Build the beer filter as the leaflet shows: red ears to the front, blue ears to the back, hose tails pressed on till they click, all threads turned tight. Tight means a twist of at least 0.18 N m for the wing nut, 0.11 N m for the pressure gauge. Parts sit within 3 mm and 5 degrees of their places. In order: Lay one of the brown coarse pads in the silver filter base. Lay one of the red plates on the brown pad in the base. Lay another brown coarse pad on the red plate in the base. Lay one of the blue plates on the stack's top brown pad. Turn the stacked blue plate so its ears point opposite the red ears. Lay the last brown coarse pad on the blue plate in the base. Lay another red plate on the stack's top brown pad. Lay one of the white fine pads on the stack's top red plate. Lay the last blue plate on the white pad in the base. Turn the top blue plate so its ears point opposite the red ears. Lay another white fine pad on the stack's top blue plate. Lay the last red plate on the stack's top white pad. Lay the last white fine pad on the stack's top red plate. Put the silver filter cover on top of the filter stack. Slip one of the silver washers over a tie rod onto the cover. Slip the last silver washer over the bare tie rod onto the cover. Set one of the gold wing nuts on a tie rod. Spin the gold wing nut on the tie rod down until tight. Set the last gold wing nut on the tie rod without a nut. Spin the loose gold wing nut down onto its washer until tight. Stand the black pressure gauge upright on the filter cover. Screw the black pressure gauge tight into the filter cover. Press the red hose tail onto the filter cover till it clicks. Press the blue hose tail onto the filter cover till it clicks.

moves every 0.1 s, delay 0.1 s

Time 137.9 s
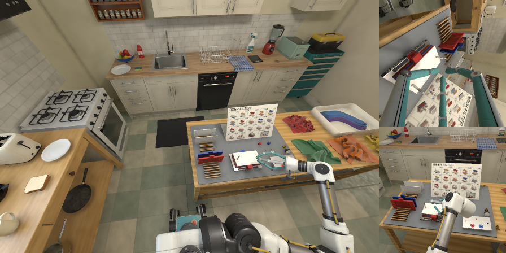C552 R610698344429558540476427564022t500481699i515509699m485509699e642673226

R431478524473505500500i502501500e513468550
R432481524473505500500e510472555
R433488524473505499500
R433497525473505499500
R434509526473505499500
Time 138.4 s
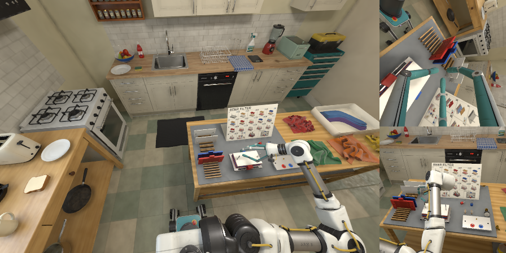C552 R585692351432570520480455587025t500481699i517510699m484510700e646661248

R435519527474505499500
R436524527474505500500
R438527526474505500500
R444527522477504500500
R453525519481503499500
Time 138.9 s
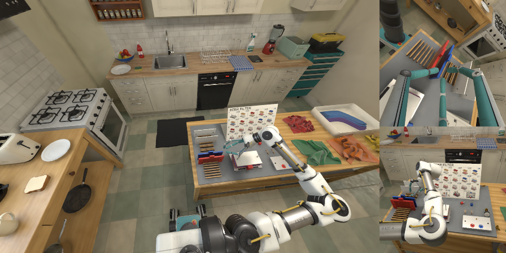C552 R561702360433574498485489598025t500481699i517510699m484510700e642652275

R468520512488502499500
R482514506493502499500
R492508501
hold
hold
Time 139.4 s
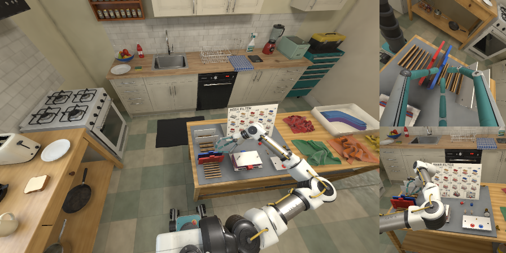C552 R553708362434575491487500599025t500481699i517510699m484510700e638651285

hold
R499499499
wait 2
R498503499e500498501
R498508498e501499501
R496517497e500501501
R494525497e500504501
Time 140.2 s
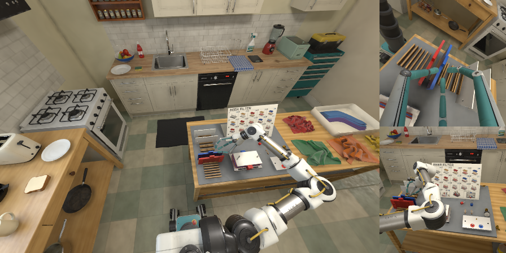C552 R553710363434575491487500599025t500481699i517510699m484510700e638650285

R492526497
R491523497t500502500i498499500m502498500
R491516497t500504500i496498500m504497500
R493509497t500504500m504497500
R495504498t500504500i496498500m505498500
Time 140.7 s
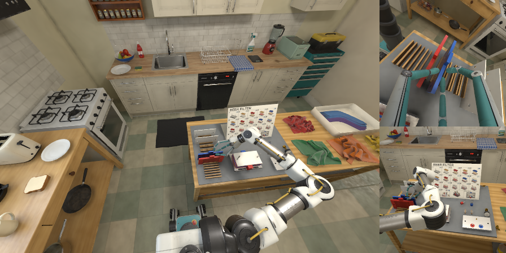C552 R550719362434575491487500599018t500484699i514508699m487507700e638652286

Rt500504500i496498500m505498500
Rt500504500i496498500m505497500
Rt500499500i496497500
Rt500506498i493495497m508494497
Rt500520492i478486489m523486488
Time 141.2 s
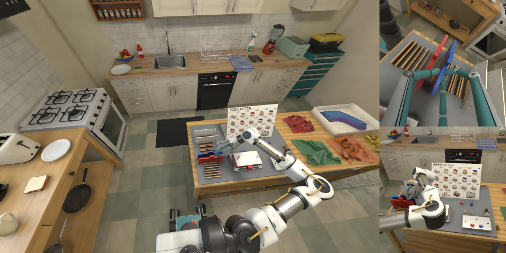C552 R549719362434575491487500599010t500485700i508506699m492505700e638652286

Rt500534484i466479479m535478478
Rt500536482i466477478m535476477
R499497499i467476479m533475478
R499491499t500534485m533474478
R499483499t500532486i468474479
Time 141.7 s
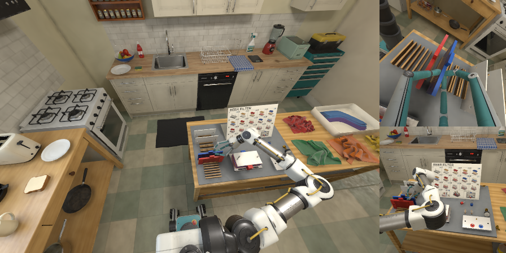C552 R549719362434575491487500599003t500489698i504506697m497506698e638652286

R499467499t500533485m533473477
R499452498
R499440498500499501500i469474479m532473478
R500434498
R502435497502499501500e500488496
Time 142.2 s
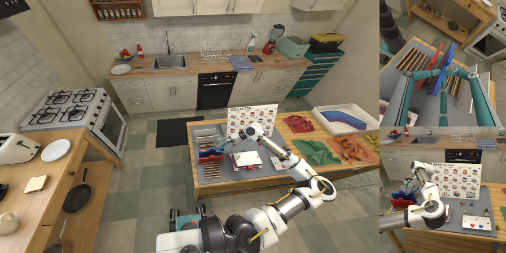C552 R549702362434574491487500599003t500489698i504505697m497505698e638649285

R506439496504500501500i469473479m531472478e503490490
R514452492510500501500e508496478
R522465489515501502500
R531477486520501503500
R536485485523501504500i470473479m530471478
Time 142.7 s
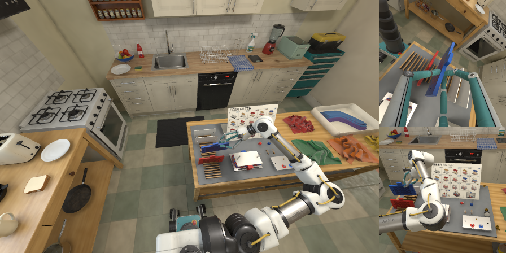C552 R555684360432574502487486598003t500489698i504505697m497505698e641648276

R539489484525501504500
R539491484526500504500
R539491484526501504500i471473480m529471479
R539491484526501504500
R539492484526501504500
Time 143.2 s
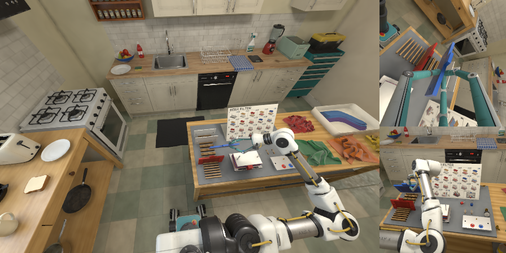C552 R570680357428564526490454588003t500488698i504504697m497504698e646659253

R539492485526501504500
R539495485526501504500i472473480m528471479
R539500485526501504500e490534447
R539508485526501504500i473473481e486540450
R539515485526501504500
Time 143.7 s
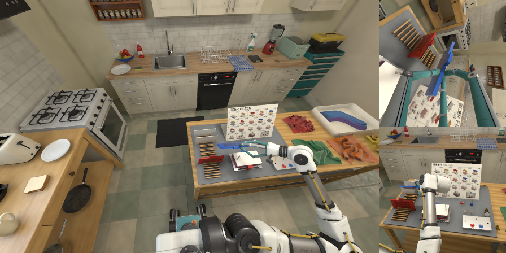C552 R586678353425547547495426567002t500488698i504504697m497504698e644671231

R538521486527501504500t500535484m527471480
R538525486527501504500
R538526486526501504500i474473481m526471480
R539526486526501503500
R539526487526501503500
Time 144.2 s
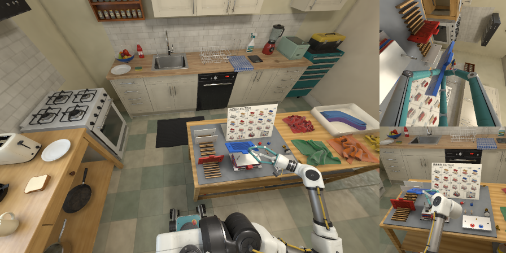C552 R601687350424524560501407537002t500487698i504504697m497504698e636688218

R539527487527501503500i475473482e475553498
R538527488526501504500e475553506
R536527489525501504500m525470481
R531525490522501503500
R524522492518501502500
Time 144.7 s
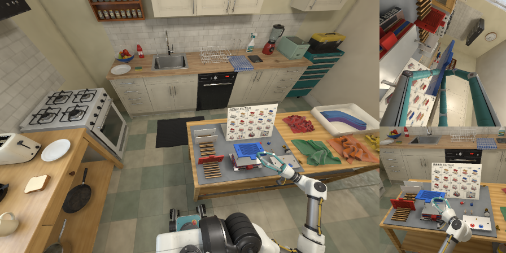C552 R616695346424498565507400504002t500487698i505503697m497503698e626707218

R515517494512500501500i476473483m524470481
R508511497507500501500
hold
hold
Ri477473483m523470481
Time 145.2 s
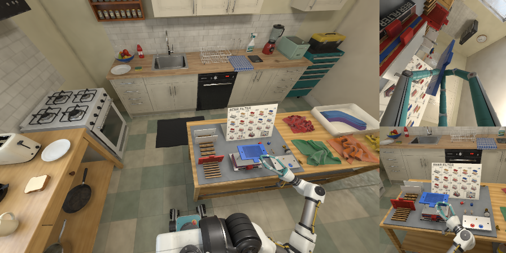C552 R621700345424490565508401493002t500487698i504503697m497503698e623712221

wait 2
R499505499500500499500t500537483i478473483m522470482
R498512499499499499500
R498518499498498498500i479472484
R498519499
R498516499498498499500
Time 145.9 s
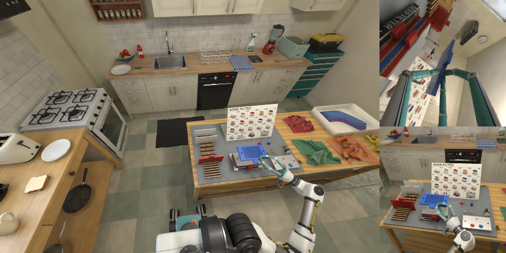C552 R620704344424491564507400495002t500486698i505502697m497502698e624712222

R498513500499499499500m521470482
R498509500
hold
R499502499i480472484m520471483
R499500498
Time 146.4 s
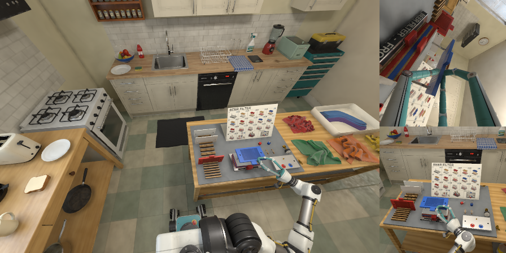C552 R620709345423493563506400496002t500486698i505502697m497502697e623713222

hold
R499499498
R499499499
hold
R499500500
hold
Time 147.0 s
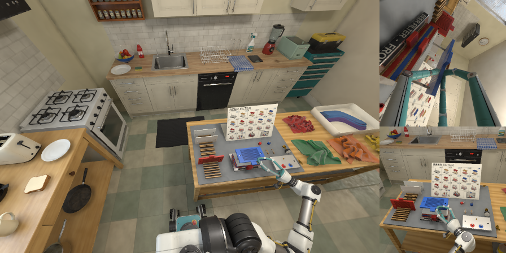C552 R620709344423493563506400496002t500486698i505502697m496502697e623713222

R499501500
R499502499
hold
hold
hold
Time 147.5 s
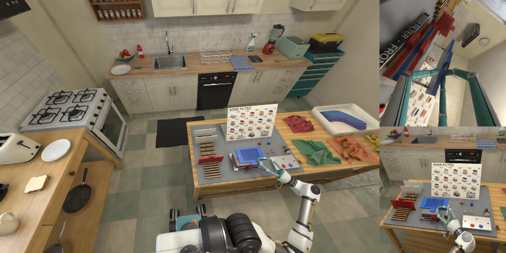C552 R620711344423493563506400496002t500486698i505502697m496502697e623713222

hold
R498500499t500520493i488488494m512487493
R498500499500500500500t500500499i500500501m500500501
R498502499499500499500t500499500i501500500m499500500
R499503500498500498500t500498500i501500499m499500499
R498504500496500495500t500499500i502500499m498500499
R497504501493500491500t500498500i502500499m498500499
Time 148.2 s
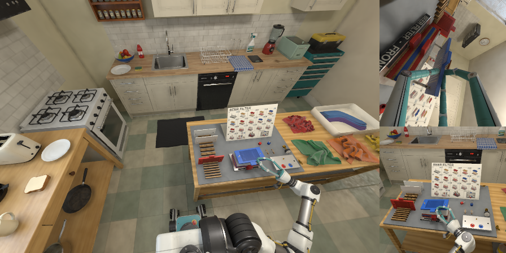C552 R620712344423495563505400497008t500483698i506504698m495504698e624713222

R496505501490500487500t500492501i510505501m487506501
R496506502488500484500t500490501i511506502m484508501
R497508501487500483500t500494501i509506502m483508502
R499509500488500485500t500500501m488504501
R502508496490500488500t500504500i502502500
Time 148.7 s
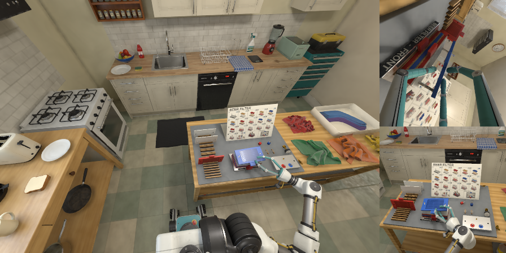C552 R620716345424517562487401511035t500474699i518510699m478514699e629704219

R507504493494500492500m502499500
R511501489t500504499m506498500
R513500487498500498500
R512499489t500502500m503498500
R508498491t500502500
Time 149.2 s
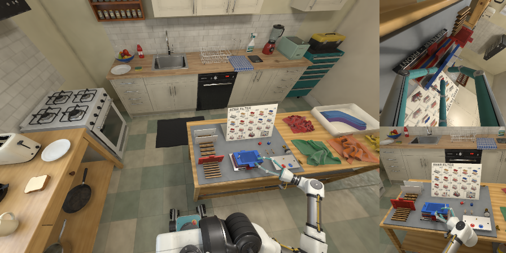C552 R623719342426528561478404518033t500477699i519511699m480512699e630700217

R504498495t500501500
Rt500499500
hold
hold
hold
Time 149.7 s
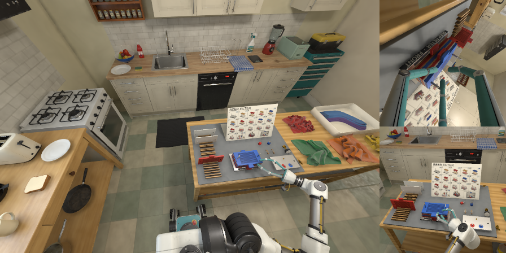C552 R625719340426529561478404518032t500478699i519511699m480511699e630700217

R499491499t500494500i505503500m495503500
R499482498t500488500i510506500m490506500
R498469497498500497500t500484500i514508500m486508500
R495462498496499494500t500483500i516509500m485509500e509482500
R491462501490499486500t500483500i516509500m485509500e515470503
R487468504485498479500t500483500i516509500m485509500e519463509
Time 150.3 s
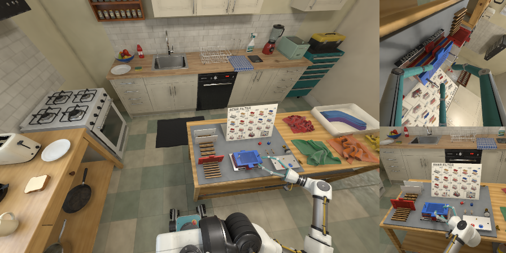C552 R625711340427533560474405520070t500458699i536521699m464521700e633695216

R483476508480497473500t500483500i515509500m485509500
R481482510477497470500t500483500i515509500m485509500
R479486512476497468500t500483500i515509500m484509500
R479488512476497468500t500483500i515509500m484509500
R478489513476497468500t500483500i515509500m485509500
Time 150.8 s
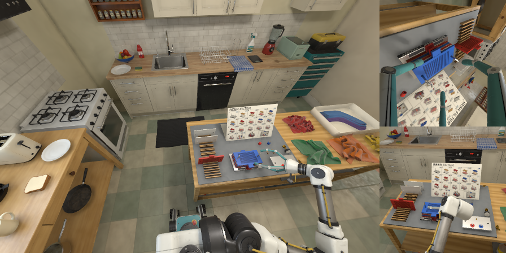C552 R620705342444571543442430542127t500430700i560535700m439535700e642676225

R477490513476497467500t500487500i512507500m488507500
R477491513476497467500
R477491513477495467500i503501500
R479493512480488470500
R482494510484478474500
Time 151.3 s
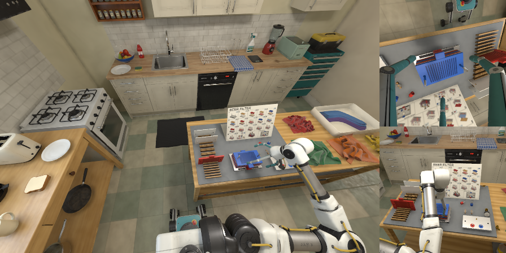C552 R614704345481597514419476553160t500414700i575543700m425543700e646659251

R488496506491464481500
R493497502496451489500
R497498499499440495500
R498498498500434498500
R498499500500432499500
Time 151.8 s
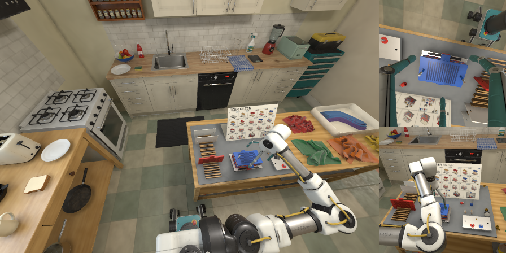C552 R612703346499600500400499502160t500414700i575543700m425543700e645654263

R497500501500431499500
R497501502500432500500
R496502503500433500500
R495503504500434500500
R495504505500434500500
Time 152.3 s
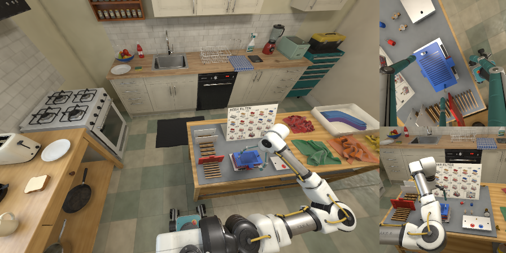C552 R612704346500600500437500423160t500414700i575543700m425543700e645654264

R495508505501438500500
R495511504501445500500
R496519502501459500500
R497525501500474500500
R498526500500486500500
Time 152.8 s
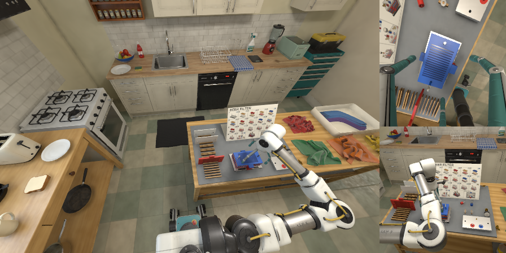C552 R610709349500600500505500400160t500414700i575543700m425543700e644654265

R499522499
hold
R499506498
hold
hold
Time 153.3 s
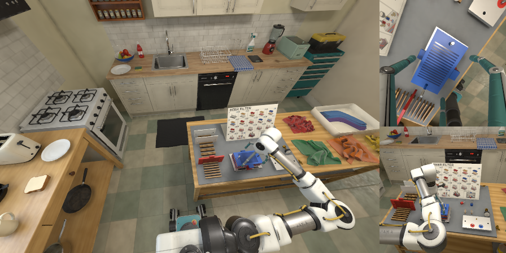C552 R610716349500600500514500401160t500414700i575543700m425543700e645655264

hold
hold
R499502499
R499506499t500502500i498499500m502499500
R499512499t500504500i496498500m504498500
R499517499t500504500
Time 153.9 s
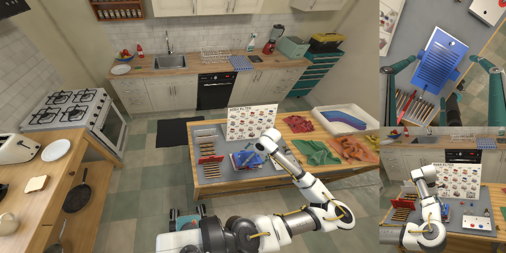C552 R610718349500600500513500401155t500416700i573542700m427542700e645655264

R499518499t500503501i496498501m504498501
R499517499t500512502i484491503m515491503
R499513499t500502500i497498500m503498500
R499508499t500508500i490494501m510494501
Rt500495499i510505498m491504498
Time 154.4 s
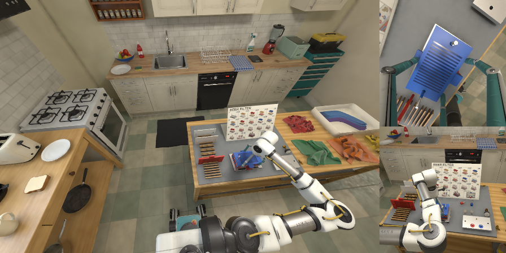C552 R610724349500600500513500401137t500422700i563537701m436538701e645655264

Rt500494499i510505498m492504498
Rt500493499i512506498m490505498
Rt500502499i500499499m500500499
Rt500505500i496497500m504498500
Rt500506500i495497500
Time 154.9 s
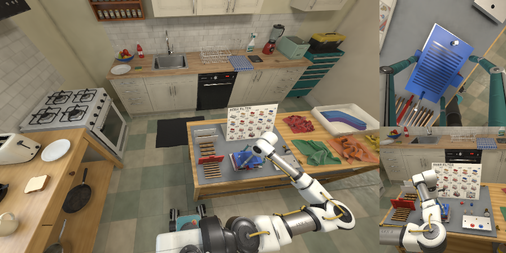C552 R610725349500600500513500401147t500420699i570540699m431540699e645655263

Rt500506500i495497500m505497500
Rt500506500i495497500m504497500
Rt500501500i495497500m504497500
Ri494497500m501499500
Ri494496501
Ri494496501
Ri495496501
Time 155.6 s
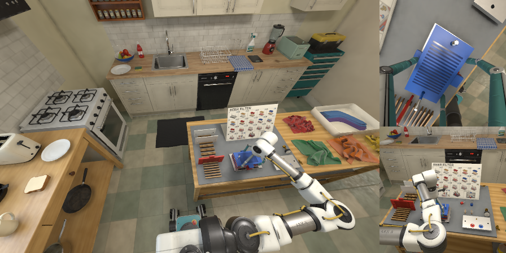C552 R610725349500600500513500401136t500422699i562537699m435538699e645655263

Ri500499500
Rt500514502i487491501m515491502
Rt500526502i472482500m529483501
Rt500535501i461475498m539477499
Rt500536500i470475497m528477498
Ri482474497m515476498
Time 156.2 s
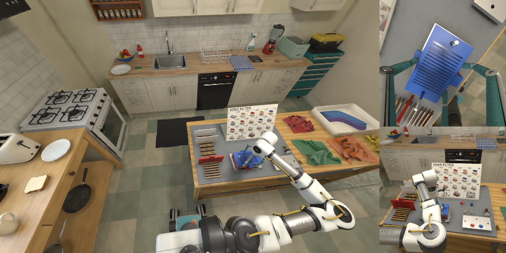C552 R610725349500600500513500401111t500425699i542535700m457535701e645655264

Rt500533501i489472498m508474499
Ri491471498m507473499
Ri492470498m506473498
Ri493471498m505474498
Ri494470498m504474498
Ri495470498m502474498
R499497499i497470498m501473499
R499494499i498469498m500473499
R499488498i498470498m499473498
